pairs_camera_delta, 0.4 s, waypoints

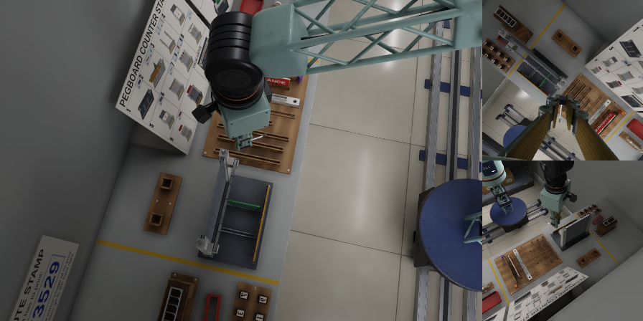R -2 -53 864, 2 31 95, -33 -90 29, 15. Camera 1096, 0 -32 -95

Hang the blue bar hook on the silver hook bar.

position x=-40 y=+152 z=-47 rotation rx=-0.3 ry=+8.6 rz=+24.9 grip=-15
